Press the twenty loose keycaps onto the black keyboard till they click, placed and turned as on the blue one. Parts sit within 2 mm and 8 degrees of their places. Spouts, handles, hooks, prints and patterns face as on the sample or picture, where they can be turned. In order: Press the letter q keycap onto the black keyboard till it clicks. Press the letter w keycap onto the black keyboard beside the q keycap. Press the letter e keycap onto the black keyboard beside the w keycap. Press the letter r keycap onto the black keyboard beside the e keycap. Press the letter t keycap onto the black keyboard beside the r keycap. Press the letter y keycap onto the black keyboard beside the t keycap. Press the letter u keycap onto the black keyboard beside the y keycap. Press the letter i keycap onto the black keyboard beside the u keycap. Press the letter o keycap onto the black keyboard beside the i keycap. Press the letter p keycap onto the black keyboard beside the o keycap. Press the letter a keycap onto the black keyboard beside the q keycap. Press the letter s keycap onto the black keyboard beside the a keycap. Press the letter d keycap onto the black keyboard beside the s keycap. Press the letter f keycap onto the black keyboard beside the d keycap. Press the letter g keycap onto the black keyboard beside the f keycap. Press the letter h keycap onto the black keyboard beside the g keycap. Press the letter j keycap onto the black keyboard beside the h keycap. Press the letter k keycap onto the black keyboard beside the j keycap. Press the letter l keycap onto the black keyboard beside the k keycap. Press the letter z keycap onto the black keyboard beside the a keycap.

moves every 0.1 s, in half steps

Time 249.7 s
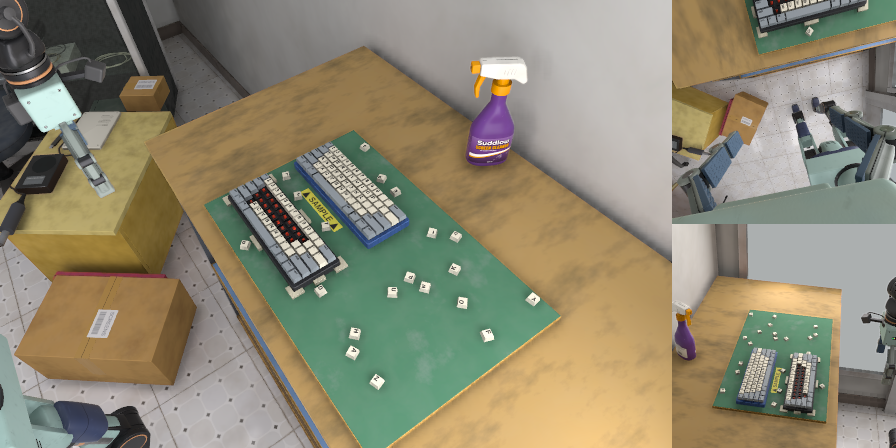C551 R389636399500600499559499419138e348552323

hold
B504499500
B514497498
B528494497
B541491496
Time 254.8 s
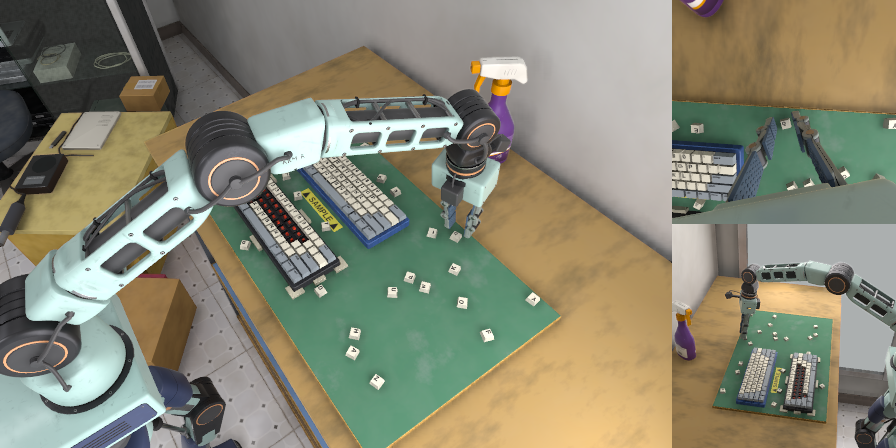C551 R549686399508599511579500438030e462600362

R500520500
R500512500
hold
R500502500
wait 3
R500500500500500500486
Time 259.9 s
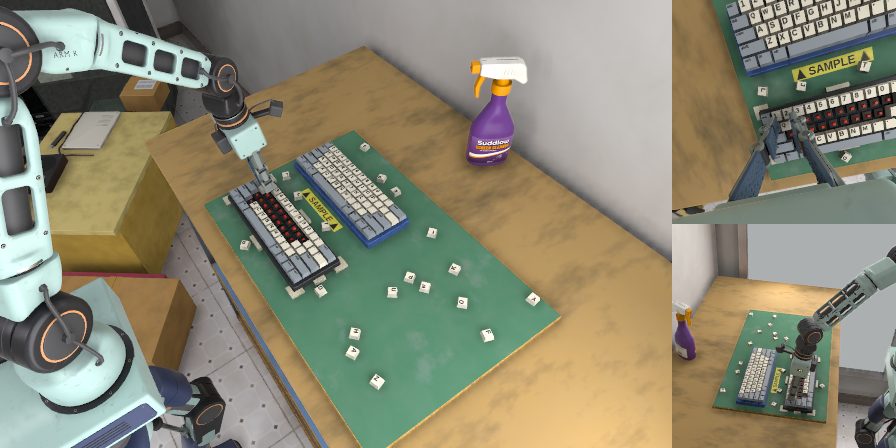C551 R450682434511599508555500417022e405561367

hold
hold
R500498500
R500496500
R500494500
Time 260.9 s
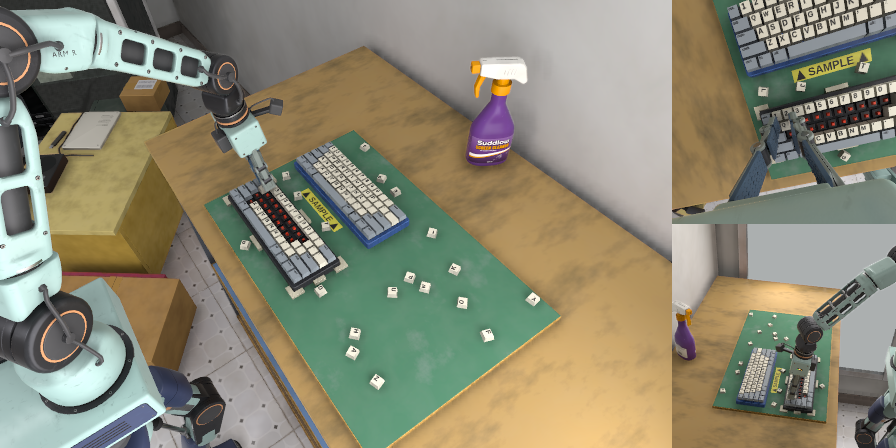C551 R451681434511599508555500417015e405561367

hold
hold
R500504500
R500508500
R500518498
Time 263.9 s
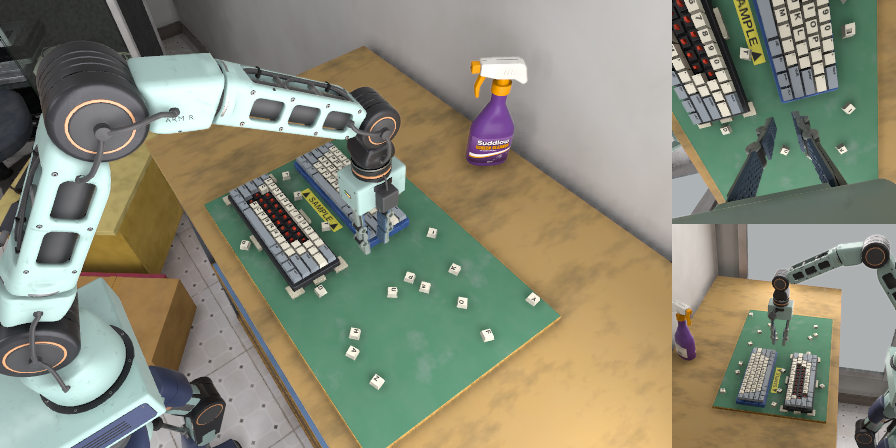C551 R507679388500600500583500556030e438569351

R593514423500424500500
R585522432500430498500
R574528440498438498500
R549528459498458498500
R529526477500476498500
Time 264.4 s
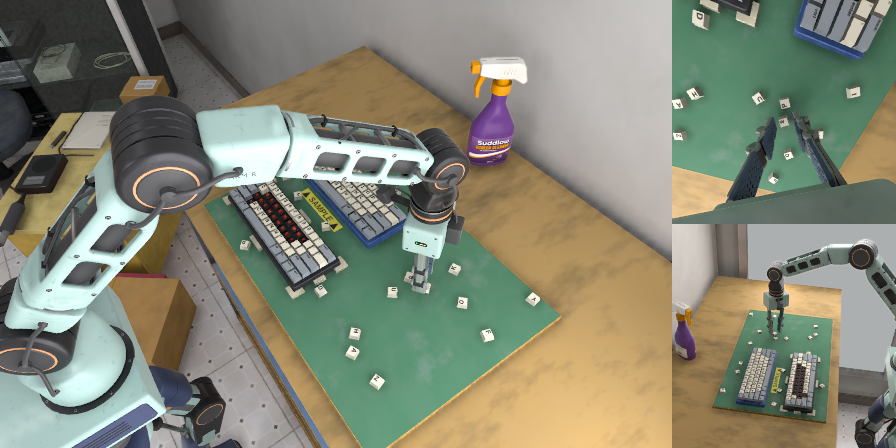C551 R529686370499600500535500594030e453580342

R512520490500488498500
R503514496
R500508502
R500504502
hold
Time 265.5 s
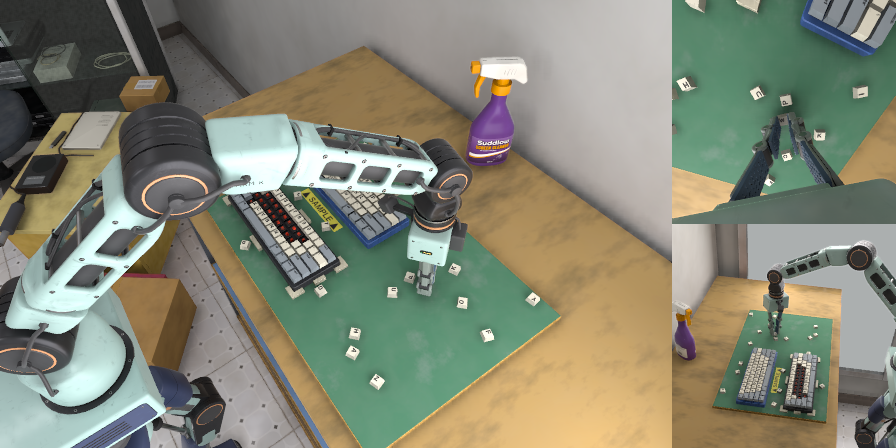C551 R530689370500600500532500595015e455582342

R500494502
R497484504500502500500
R485470511500512500500
R467458524500526500500
R445456542500544500500
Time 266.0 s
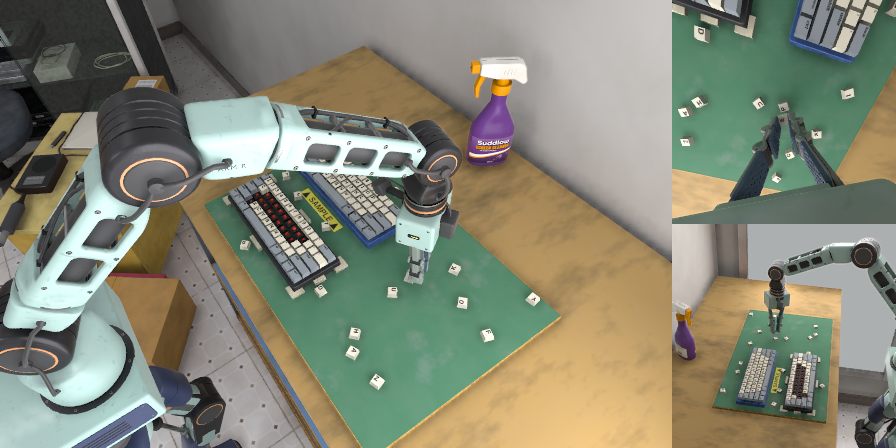C551 R526683372500600500541500591015e451578343

R425464558500560500500
R413478566500570502500
R408490571500576502500
R406498571500580502500
R406500571500578502500
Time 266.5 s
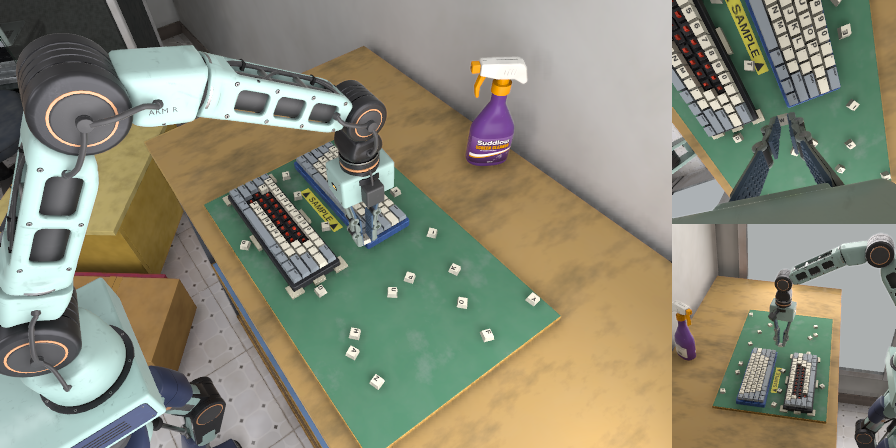C551 R500678392500600500592500539015e434567351

R404500572500578502500
R406500573502578502500
R406500573502578502500
R408500571500578502500e448490532
R406500571500578502500
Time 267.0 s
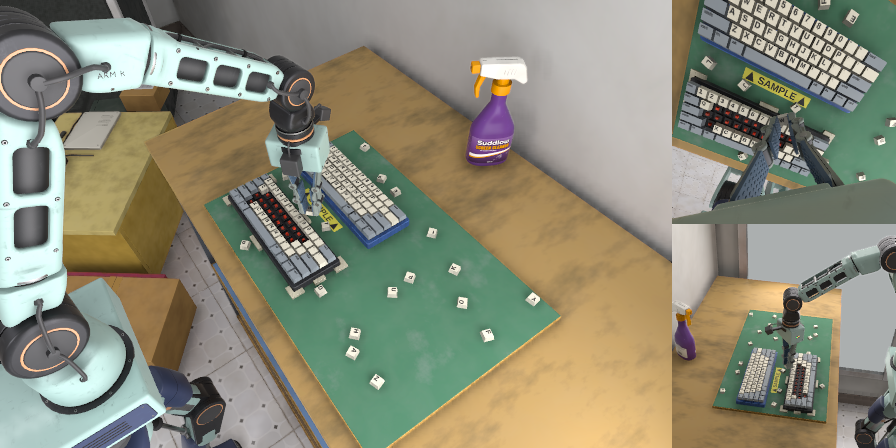C551 R476678410500600500597500474015e419562360

R406500571500576502500
R413500568502574502500
R420504561502568502500
R437508546500552500500
R461510529500532500500
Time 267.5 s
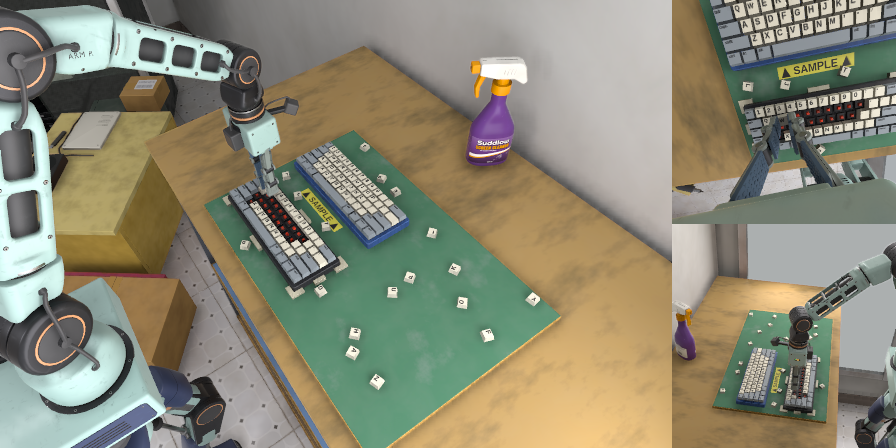C551 R453679427501600500560499420015e409562366

R481510514500518502500
R495510505
R500506502502502500500
R500502500
hold
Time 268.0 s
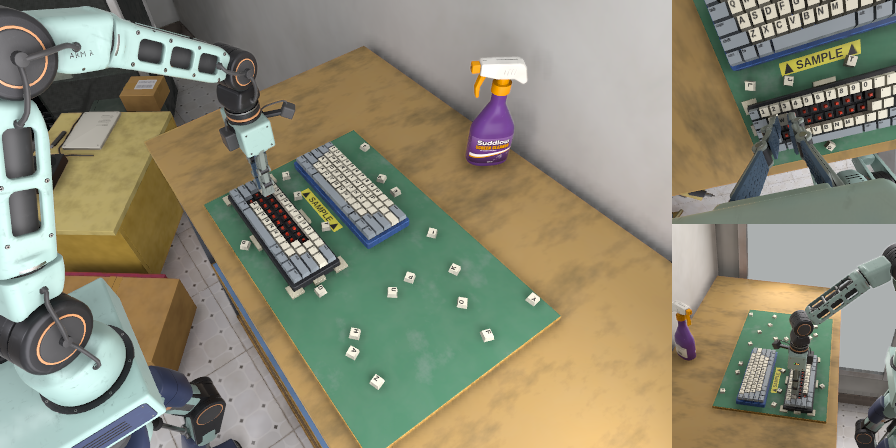C551 R451680428500600500555500417015e409562368

hold
hold
R500500500
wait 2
R500504500
R498506500
R498508500
R500510502
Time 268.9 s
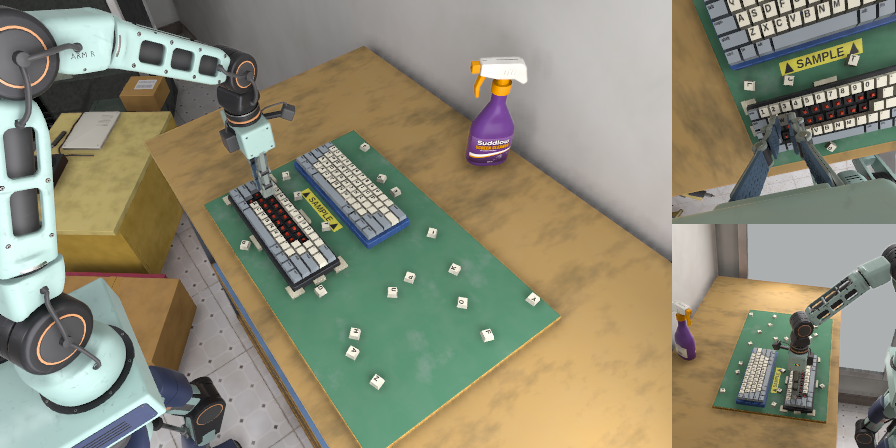C551 R451681428500600500555500417015e409563368

R500510500
R500506500
R500504500
R500502500
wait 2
R500500500500500500506
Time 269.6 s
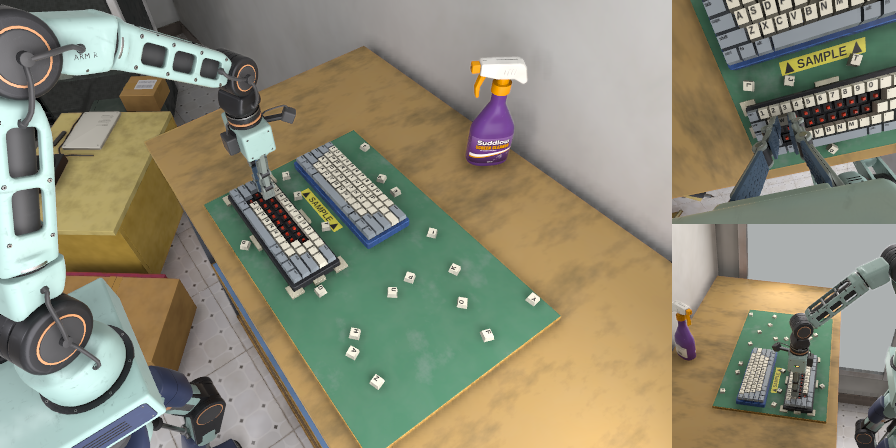C551 R451683429500600500555500417015e409563369

hold
hold
hold
hold
R500500500
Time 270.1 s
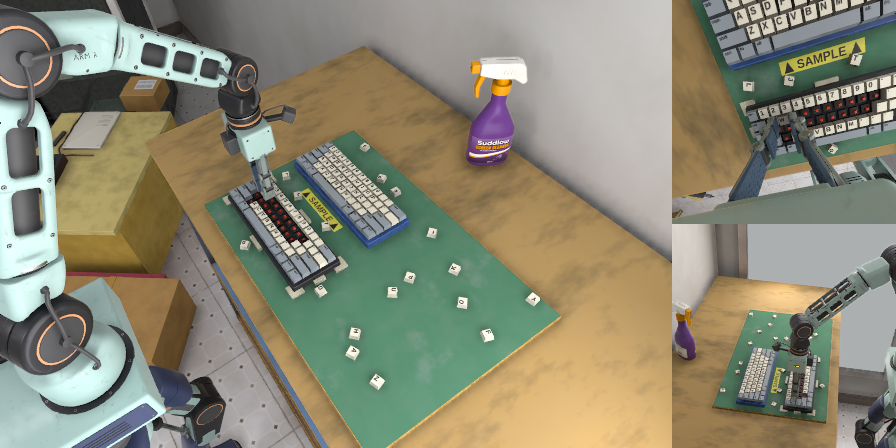C551 R451683429500600500555500417021e409563369

R500498500
R500494500
R500494500
hold
hold
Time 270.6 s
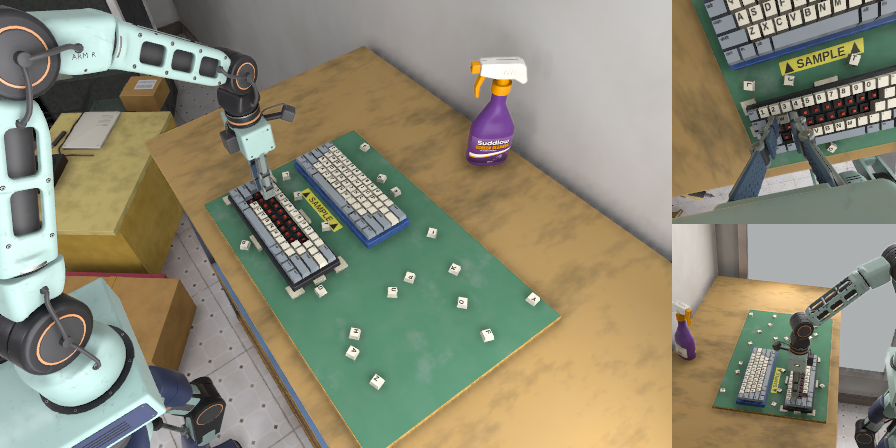C551 R451682428500600500555500417022e409563368

R505498503503500496478
R509496506506500491500
R509498506507500487500
R507500506507500487500
R505502503506500489500
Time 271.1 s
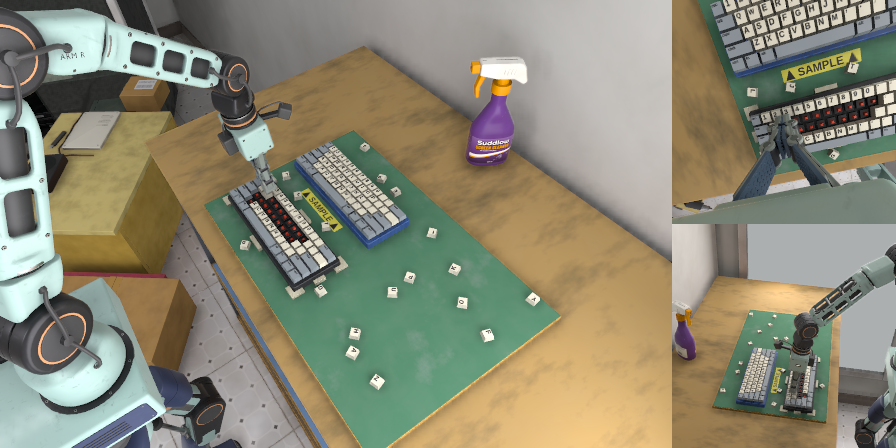C551 R453681430508600505555500417000e406561366

R504506501506500493500
R502518500
R500528498
R496532497
R497538495
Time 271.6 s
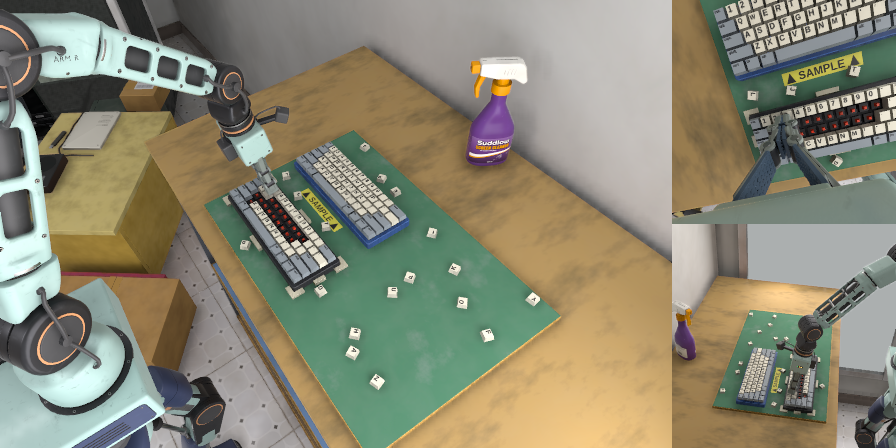C551 R453683430512599509555501417000e406561366

R497542495
R497538495
R498522498
R500504500
R500500500
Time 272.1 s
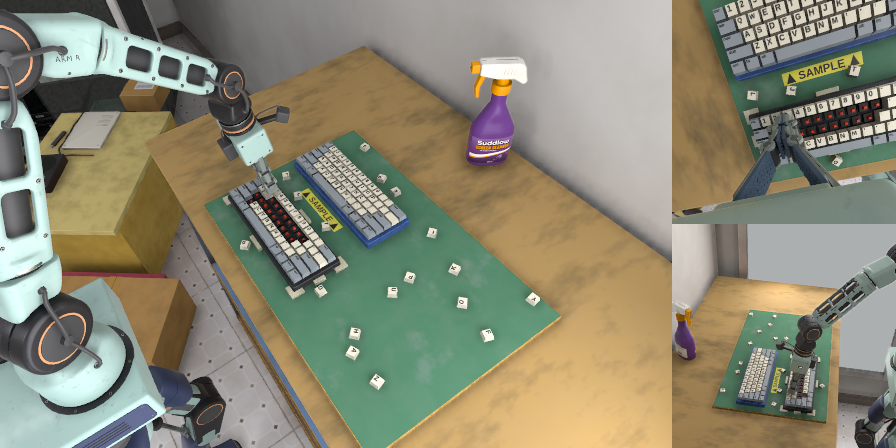C551 R453683430511599508555500417000e406561366

hold
hold
R502494500497502504520
R510486500494506507500
R533482501494522511500
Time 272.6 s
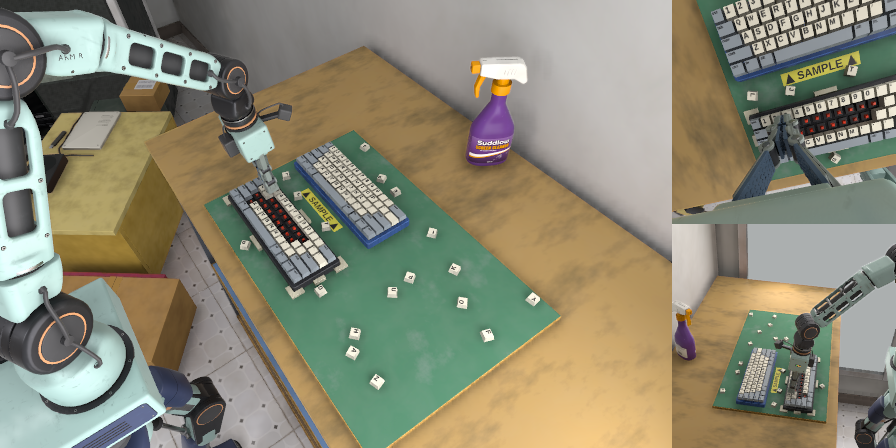C551 R454682430509599505554500416005e407561367

R561484500493542513500
R594492501495564513500
R618498502498580512500
R631502500501588506500
R635502499502592500500
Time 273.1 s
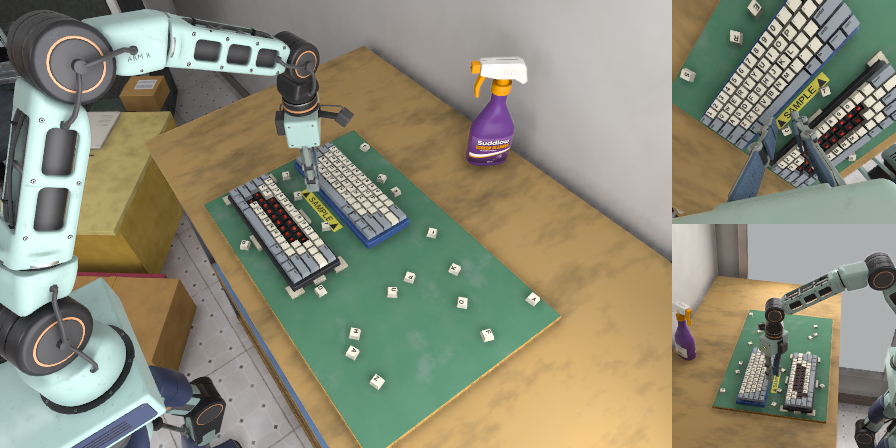C551 R481679430499600499494499400026e421572378

R637500499500592498500
R635500501500590498500
R622506501500584498500
R606508499502572498500
R573512501502550498500
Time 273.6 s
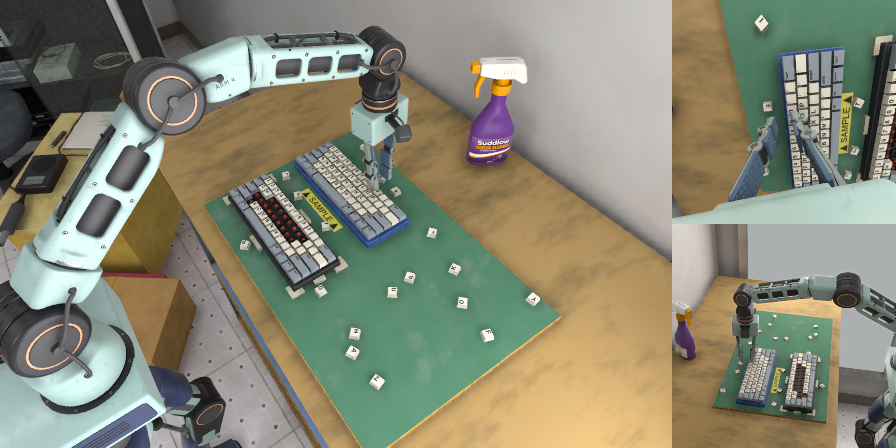C551 R512680430499600499427499432026e441594386

R543514501500530498500
R518512504501512496500
R505510503
hold
R500502500500500500500
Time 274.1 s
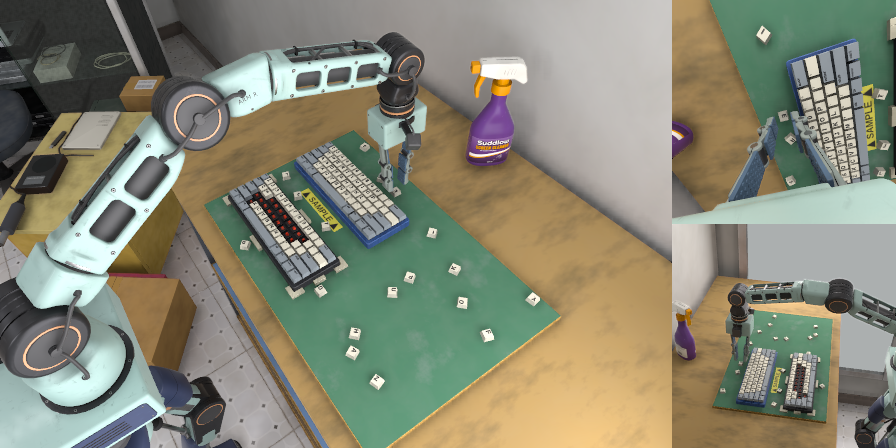C551 R520684430500600500415500447026e445600387

hold
hold
hold
R500508502
R501516504
R502522502
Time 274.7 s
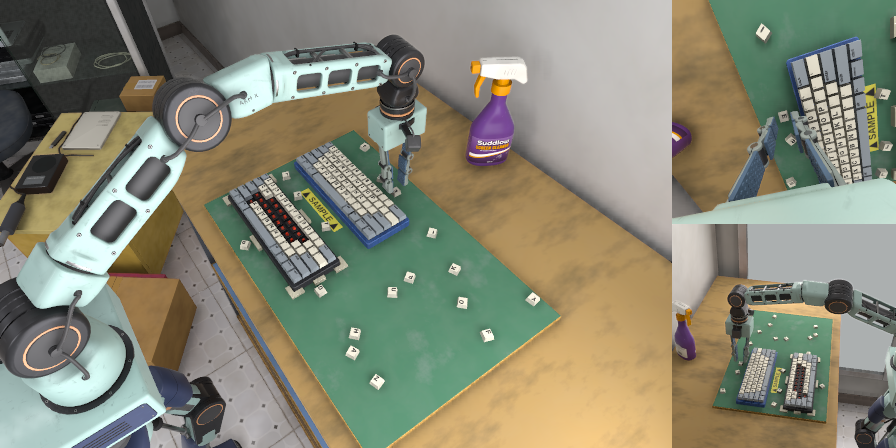C551 R521685431500600500415500448026e445601387

R500522500
R500516500
R500508502
R500504500
hold
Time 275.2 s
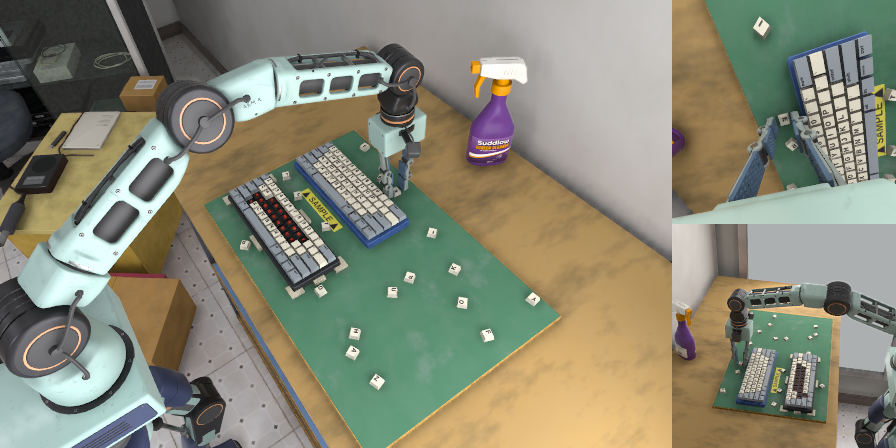C551 R521689431500600500415500448026e446602388

hold
hold
hold
R500500500500498500489
hold
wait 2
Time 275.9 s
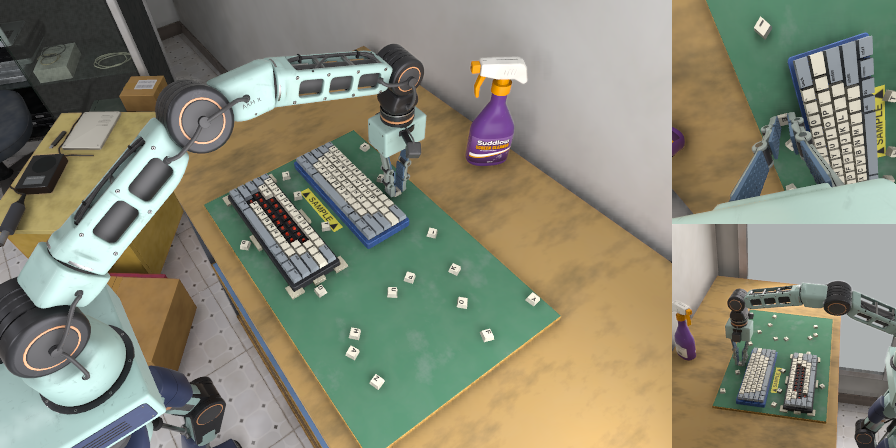C551 R521689431500600500415500447015e446602388

R500494500
R500482500
R496468499500496500500
R490458498500488500500
R476458499500470500500
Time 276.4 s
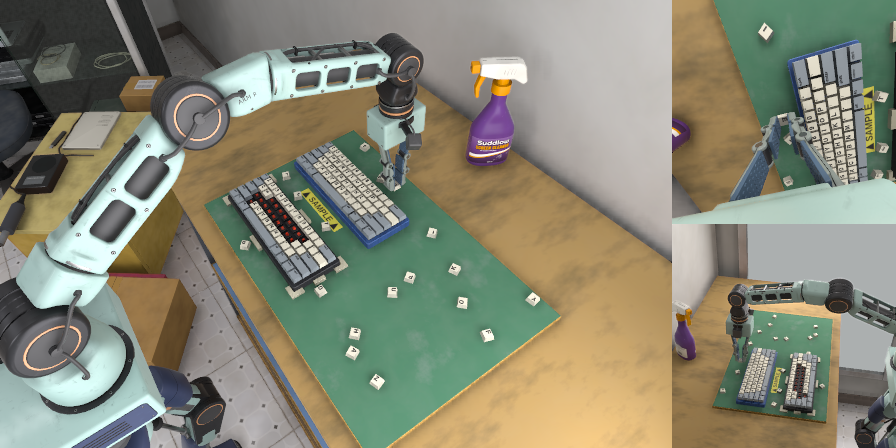C551 R520683431500600500418500443015e445599387

R462464498500446500500
R448476495500428500500
R438490493500416500500
R434498495500410500500
R432500494498408500500
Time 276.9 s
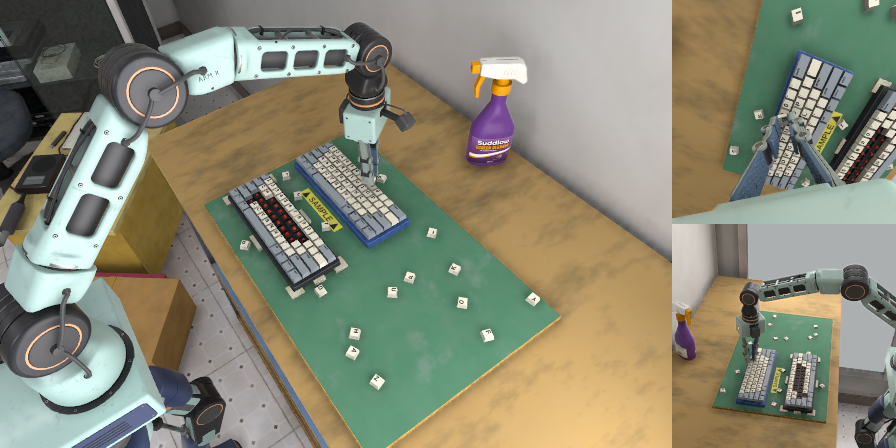C551 R505677430500600500473500404015e435584382

R432500492498408500500
R432500494500408500500e466458477
R434500495500408500500
R434500495498408500500
R434500493498408500500
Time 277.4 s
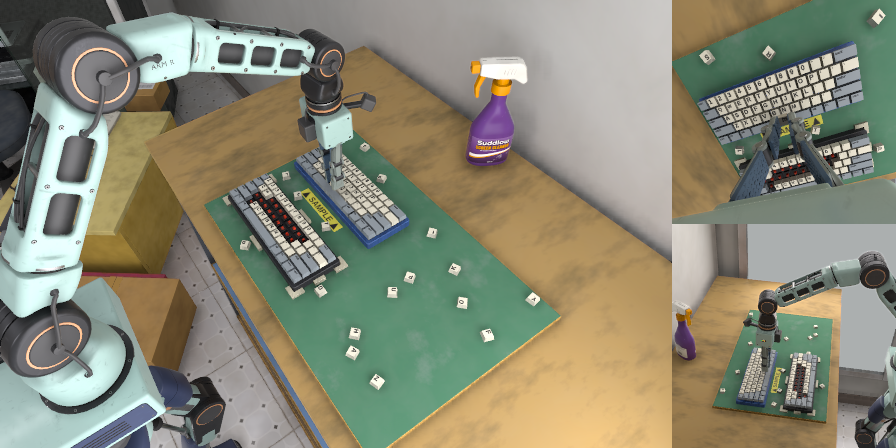C551 R488677428501600500549500413015e425572374

R432500494500408502500
R434500495500410502500
R434500495498408500500
R432500494498408500500
R434500495500410500500
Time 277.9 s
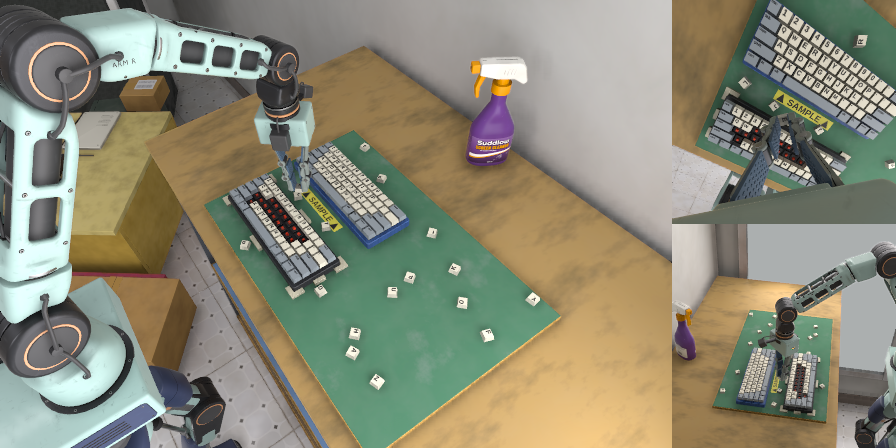C551 R468677426501600500600499492015e419565366

R438502493500414502500
R444504495500420502500
R456508495500438500500
R472510496500460500500
R486510499498480502500
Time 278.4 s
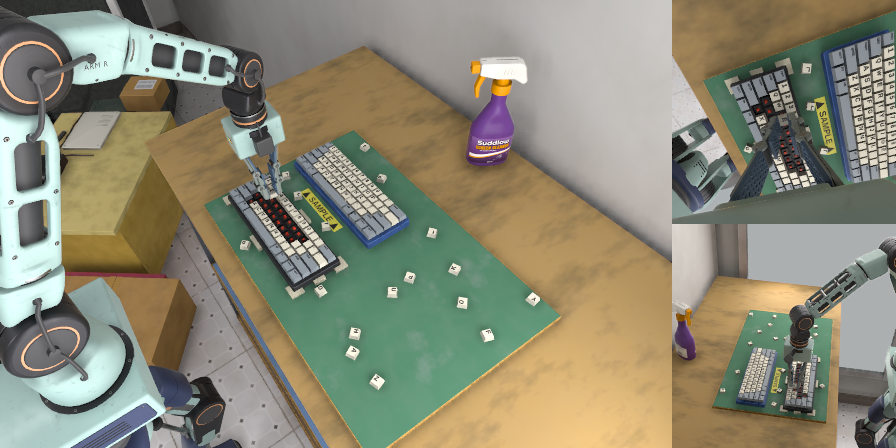C551 R454679424501600500584499554015e416561361

R494510501
R498508500500500500500
R500504500
hold
hold
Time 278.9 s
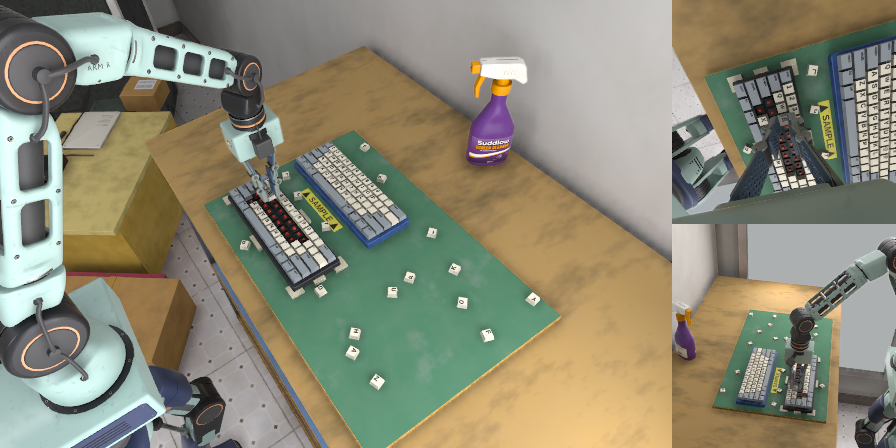C551 R454680425500600500583500556015e417562361

hold
hold
R502504500
R504506501
R502508500
R500508500
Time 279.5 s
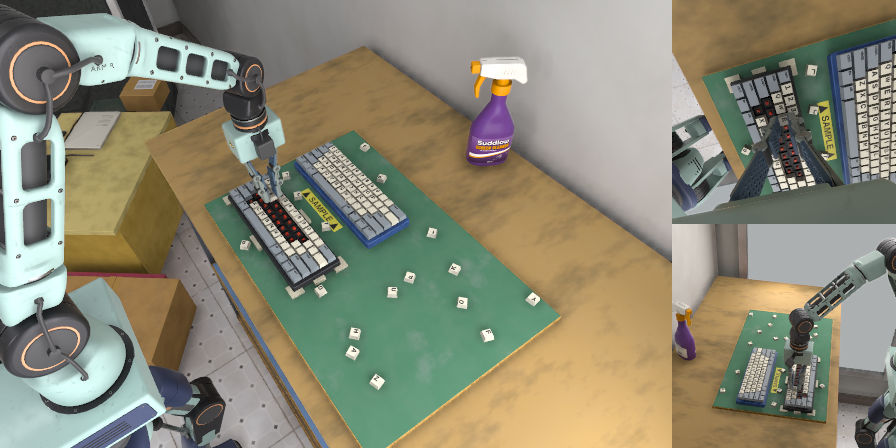C551 R454682425500600500583500556015e417562362

R500508500
R500506500
hold
hold
R500500500500500500507
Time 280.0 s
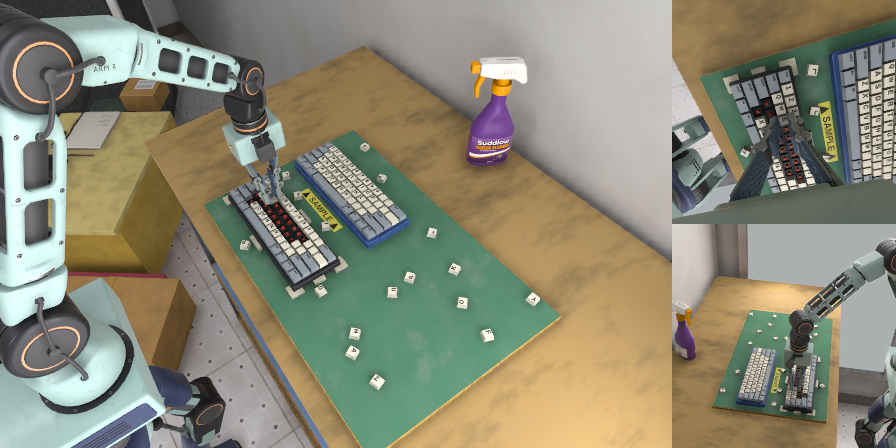C551 R454683425500600500583500556015e418562362

hold
R500498500
hold
R500496502
R500494500
